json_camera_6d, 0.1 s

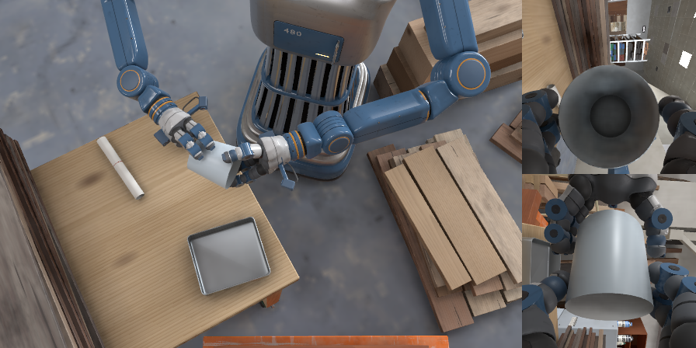R -120 -42 1087, 67 70 -23, -1 -30 -95, 69, tips 0 -47 116, 15 45 117, -15 45 117. L -55 -17 1078, -94 32 -10, 0 -31 -95, 96, tips 0 60 116, 15 -58 118, -15 -58 118. Camera 2056, -1 -31 -95
{"right": {"position": [-0.120, -0.042, 1.087], "rotation": [0.740, -0.644, 0.195, -0.013, -0.303, -0.953], "gripper": 0.069, "thumb": [0.000, -0.047, 0.116], "index": [0.015, 0.045, 0.117], "middle": [-0.015, 0.045, 0.117]}, "left": {"position": [-0.055, -0.017, 1.078], "rotation": [0.334, 0.897, -0.289, -0.004, -0.305, -0.952], "gripper": 0.096, "thumb": [0.000, 0.060, 0.116], "index": [0.015, -0.058, 0.118], "middle": [-0.015, -0.058, 0.118]}}

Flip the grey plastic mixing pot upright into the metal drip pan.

{"right": {"position": [-0.120, -0.042, 1.087], "rotation": [0.740, -0.644, 0.195, -0.013, -0.304, -0.953], "gripper": 0.054, "thumb": [0.000, -0.040, 0.115], "index": [0.015, 0.039, 0.116], "middle": [-0.015, 0.038, 0.116]}, "left": {"position": [-0.066, -0.022, 1.080], "rotation": [0.335, 0.897, -0.288, -0.003, -0.305, -0.952], "gripper": 0.078, "thumb": [0.000, 0.049, 0.116], "index": [0.015, -0.047, 0.118], "middle": [-0.015, -0.047, 0.118]}}
